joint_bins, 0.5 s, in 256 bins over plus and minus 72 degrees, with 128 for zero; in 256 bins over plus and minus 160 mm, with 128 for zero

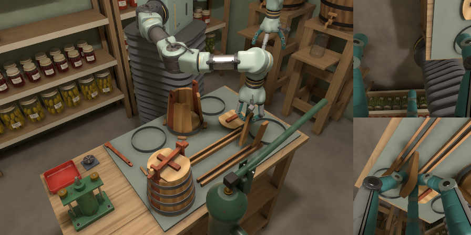R joints 84 46 -76 62 -139 118 -9, 599 -418 200, 1 -1 -100, -96 28 -1, 9, tips 0 -17 147, 8 7 144, -7 7 144. L joints 97 13 -86 79 -125 119 -64, 544 27 277, 0 0 -100, 0 -100 0, 142, tips 0 82 147, 71 -41 147, -71 -41 147. Torso joints 410. Base. Camera 742 -1198 856, -38 66 -65, 88 47 -4

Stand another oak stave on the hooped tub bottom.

132 139 118 149 139 122 72 0 128 128 128 129 128 128 128 128 128 128 128 128 128 128 128 128 255 128 128 128 128 128 128 128 128 128 128 128 128 128
